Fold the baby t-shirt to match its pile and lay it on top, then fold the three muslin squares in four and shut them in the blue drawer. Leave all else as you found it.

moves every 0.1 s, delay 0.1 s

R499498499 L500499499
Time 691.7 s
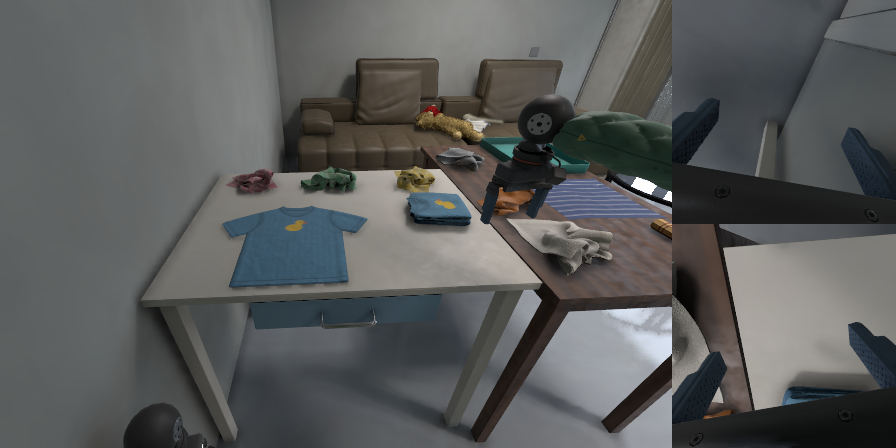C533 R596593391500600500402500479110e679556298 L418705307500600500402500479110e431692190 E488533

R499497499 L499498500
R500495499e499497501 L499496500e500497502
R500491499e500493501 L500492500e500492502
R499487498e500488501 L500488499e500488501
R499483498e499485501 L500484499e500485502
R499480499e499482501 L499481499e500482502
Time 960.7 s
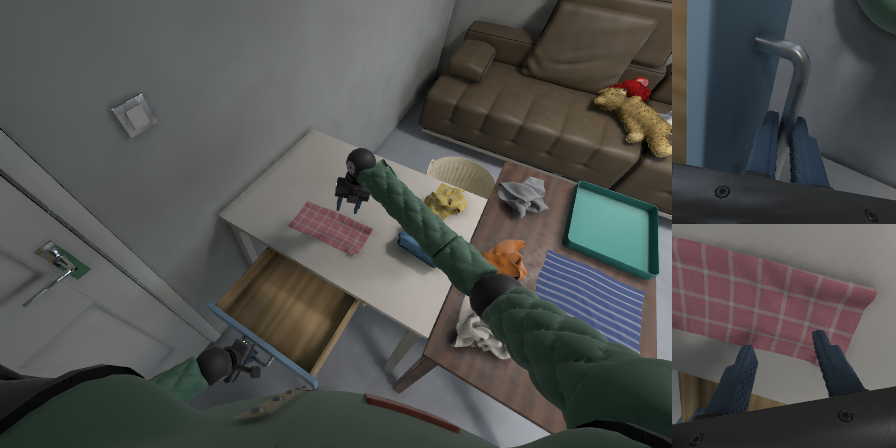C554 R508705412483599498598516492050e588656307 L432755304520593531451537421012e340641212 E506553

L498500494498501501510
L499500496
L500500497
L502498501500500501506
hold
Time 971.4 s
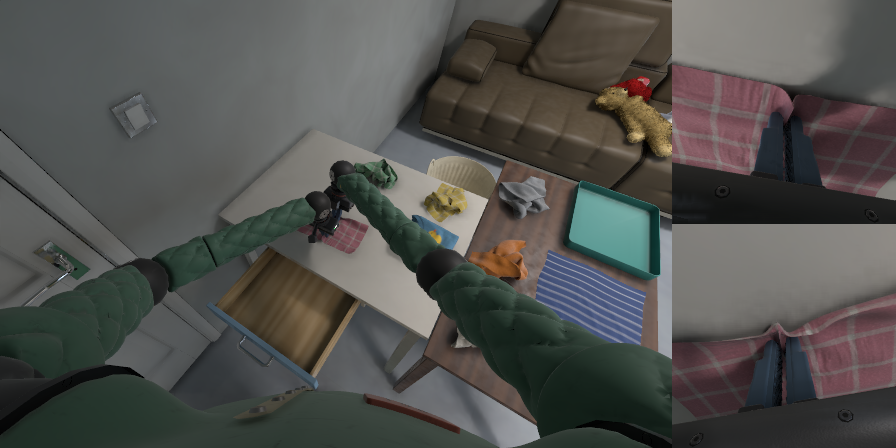C554 R499733422490598484587501450006e559649319 L489732404510598516413500550004e390651315 E506553

hold
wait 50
R501497498 L501497499
R501494498 L501495499
R501490499 L500491499
R501486499 L500487499
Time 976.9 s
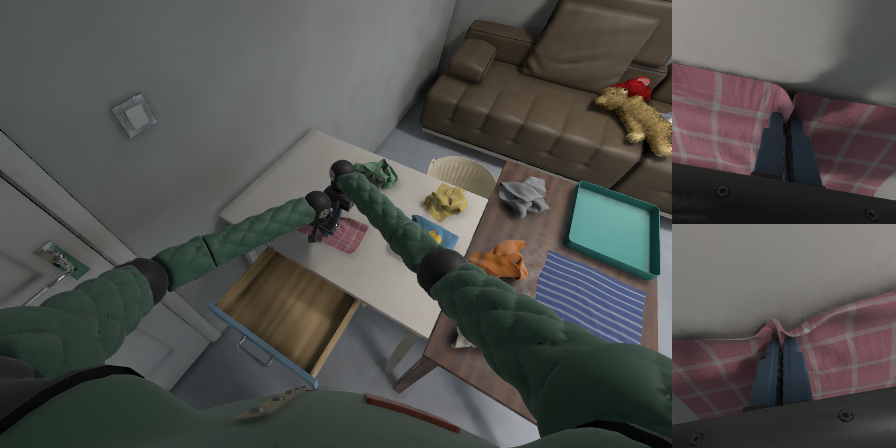C554 R499731422490598484587501450002e559649319 L489731404509598516413500550004e390651315 E506553

R501484499 L501484499
R501483499 L502483498
R501481499 L501482498
R501479499 L501480499
R500476498 L500477499
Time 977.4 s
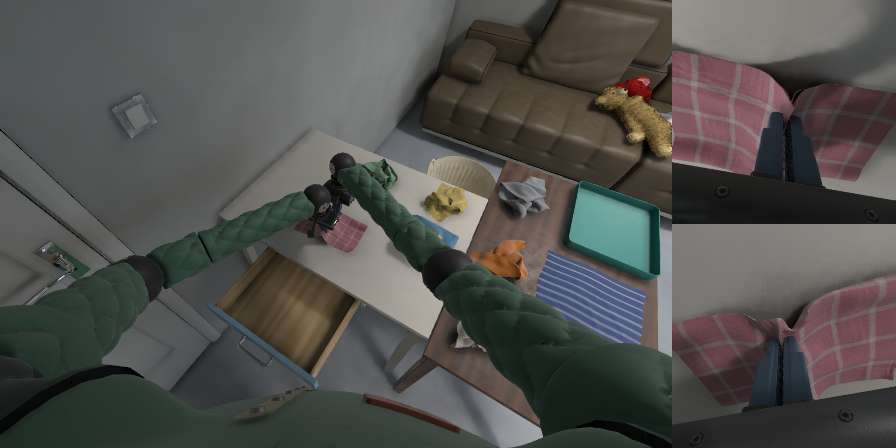C554 R499722422490598484587501450002e563649319 L489723404510598516413500550004e387649316 E506553

R500472499 L500472498
R501469499e505490510 L500469498
R501468499e509487512 L501469499
R501468498e507487512 L501469499
R501470499e501489510 L501470498
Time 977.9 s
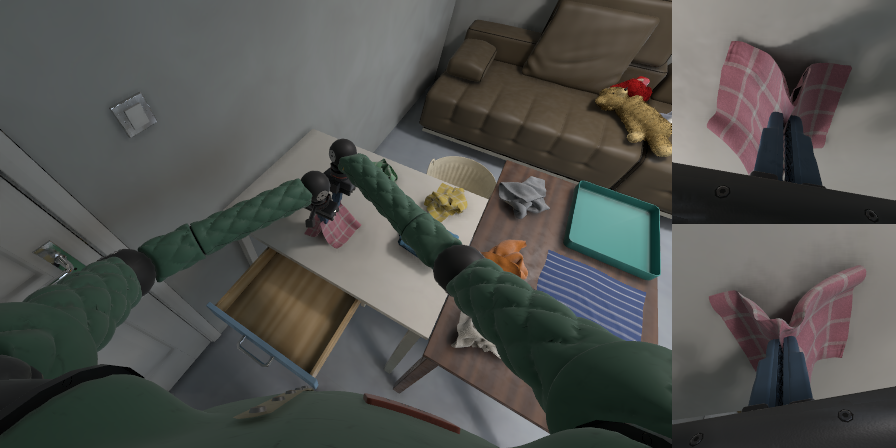C554 R499707422490598484587501450002e569646321 L489707404510598517413500550004e384645318 E506553

R501474499 L500473498
R500476499 L500476498
R500482498 L500482498
R501488498 L500488499
R501492499 L501493499
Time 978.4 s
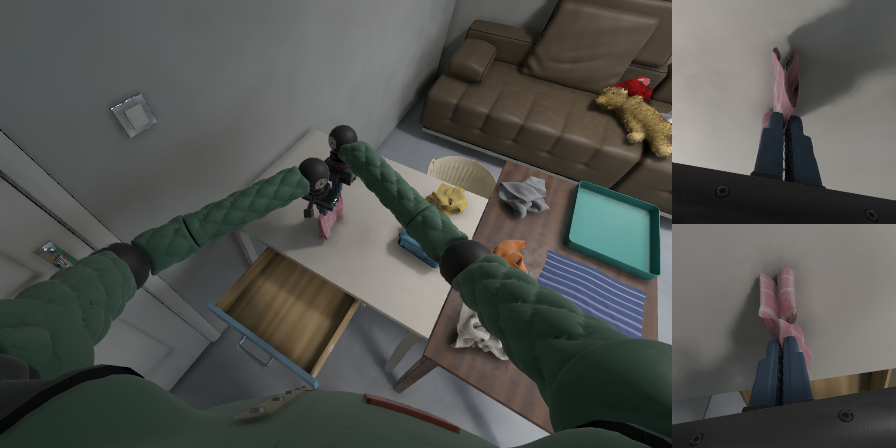C554 R499698422490598484587501450002e571645322 L489698404510598516413500550004e382643319 E506553

hold
hold
hold
hold
hold
